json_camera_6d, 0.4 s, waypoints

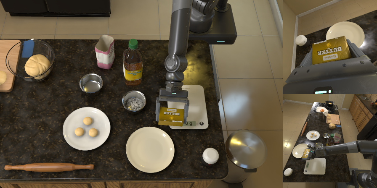R 119 101 1317, -8 99 8, -100 -8 0, 99. Camera 2213, 3 -50 -86
{"arm": {"position": [0.119, 0.101, 1.317], "rotation": [-0.010, 0.078, -0.997, -0.996, -0.084, 0.004], "gripper": 0.099}}

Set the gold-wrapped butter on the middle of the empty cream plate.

{"arm": {"position": [0.057, 0.177, 1.297], "rotation": [-0.115, 0.052, -0.992, -0.966, -0.238, 0.099], "gripper": 0.097}}
